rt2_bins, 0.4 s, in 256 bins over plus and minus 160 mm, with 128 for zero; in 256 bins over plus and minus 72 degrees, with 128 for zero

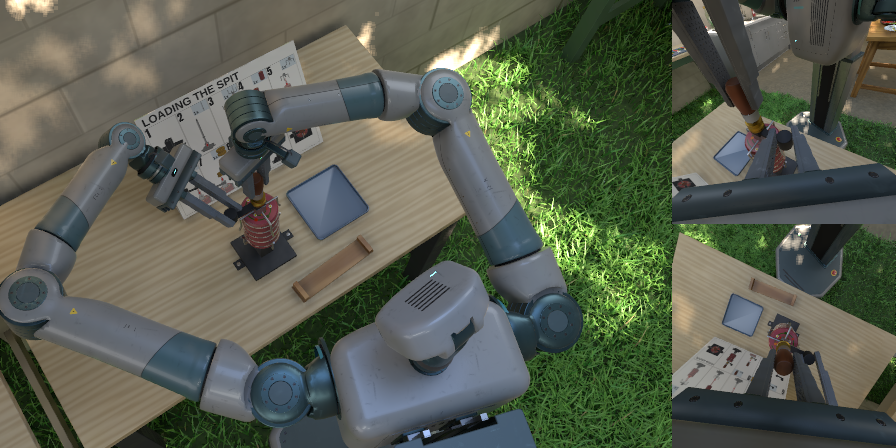R 496 186 1088, 0 0 -100, -57 82 0, 31. L 474 246 1023, -48 -66 -58, -81 59 0, 27. Base. Camera -117 276 2338, 36 -16 -92, -27 -96 6

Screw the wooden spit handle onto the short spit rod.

0 128 126 121 128 128 124 255 128 128 128 128 128 128 255 128 128 128
